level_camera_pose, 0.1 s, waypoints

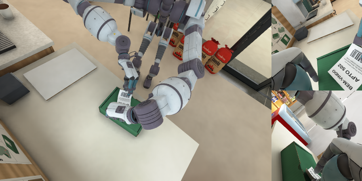R 56 632 363, -10 81 -58, 42 -49 -76, 6, tips 21 39 154, 24 77 155, 8 54 93. L 9 643 217, -1 100 1, 95 1 -30, 13, tips 21 -34 153, 23 -81 155, 9 -55 93. Base. Camera 740, 14 85 50, 99 -16 0
R514658341490581442542451424006t500500500i500500500m500500500 L502661304499600501595501470013t500500500i500500500m500500500 B500500500

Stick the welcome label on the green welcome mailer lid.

R513659342493586449553460426006i501499500m501501499 L502662304498600501595502468012t498500500m500501499 B501500500
